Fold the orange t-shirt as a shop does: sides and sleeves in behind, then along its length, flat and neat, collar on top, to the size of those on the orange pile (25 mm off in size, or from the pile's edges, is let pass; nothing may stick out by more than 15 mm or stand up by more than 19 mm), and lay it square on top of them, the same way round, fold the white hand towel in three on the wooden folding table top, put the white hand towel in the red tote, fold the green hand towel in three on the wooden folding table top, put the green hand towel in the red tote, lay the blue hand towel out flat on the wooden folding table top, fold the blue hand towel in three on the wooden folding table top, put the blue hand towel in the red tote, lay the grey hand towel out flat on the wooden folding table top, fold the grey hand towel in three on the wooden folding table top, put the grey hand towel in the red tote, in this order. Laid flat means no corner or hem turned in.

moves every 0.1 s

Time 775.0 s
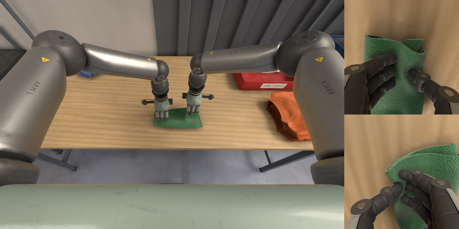C558 R528662361500600501498501400002t500493643i523505644m500513647r477505645e576550320 L487664355500600500502500600017t500519645i523484647m500484647r477485647e435550322 E500557

L500500499t500495500i500505500m500506500r500506500
Lt500495500i500506500m500506500r500506500
Lt500495500i500506500m500506500r500506500
L499500499t500495500i500506500m500506500r500506500
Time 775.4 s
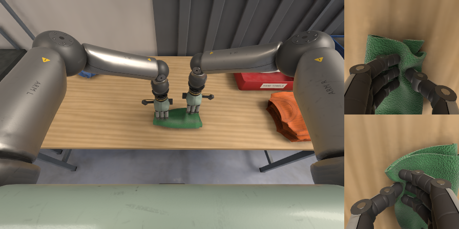C558 R528662361500600501498501400002t500493643i523505644m500513647r477505645e576550320 L487664355500600500502500600007t500514645i523490647m500490647r477492647e435550322 E500557

Lt500494499i500506499m500507499r500507499
Lt500494499i500507499m500507499r500507499
Lt500498499i500507499m500508499
Lm500503499
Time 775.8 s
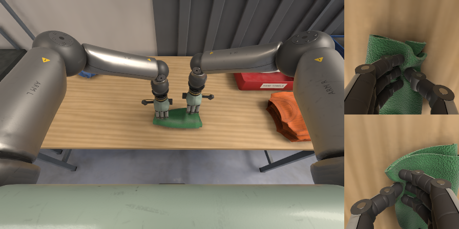C558 R528662361500600501498501400002t500493643i523505644m500513647r477505645e576550320 L487664355500600500502500600003t500513646i523496647m500493648r477498647e435550322 E500557

Lt500491497i500503499m500507497r500503499
L500500499t500485494i500504497m500509496r500506497
Lt500481492i500506496m500511495r500508496
Lt500482492
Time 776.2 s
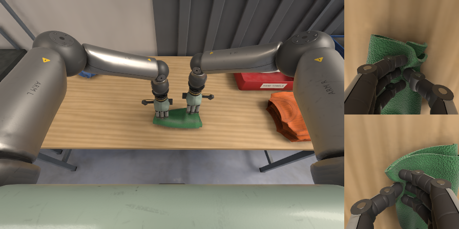C558 R528662361500600501498501400002t500493643i523505644m500513647r477505645e576550320 L487664355500600500501500600002t500511645i523500645m500492648r477503645e435550322 E500557

hold
Li500503499m500513494
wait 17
R500496499 L500496499
R500492499 L500493499
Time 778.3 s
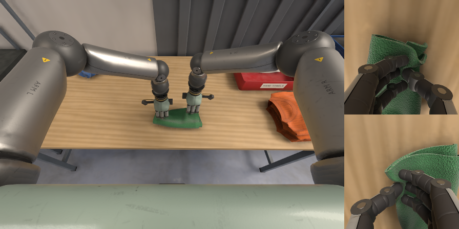C558 R528661361500600501499501400002t500493643i523505644m500513647r477505645e576549320 L487664355500600500502500600001t500510645i523501644m500491648r477505644e435550322 E500557

R500488498 L500489500
R500485498 L499486500
R500484499 L500485501
R499485499499500500500 L500485501
